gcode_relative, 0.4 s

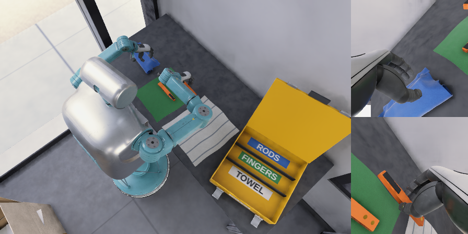R 518 -21 79, 4 -20 -98, 99 -8 6, 17, tips 15 29 124, 21 62 125, 3 61 126. L 479 290 93, 0 0 -100, -99 17 0, 36, tips 15 -21 124, 21 -72 126, 4 -73 125. Base. Camera -9 -535 1339, 24 30 -92, 71 -70 -4

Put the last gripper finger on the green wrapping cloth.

T1 G91 G1 X-31.0 Y57.3 Z-10.5 A0.0 B0.0 C0.5 S2.0
T2 G91 G1 X0.0 Y0.0 Z0.0 A0.0 B0.0 C0.0 S36.3
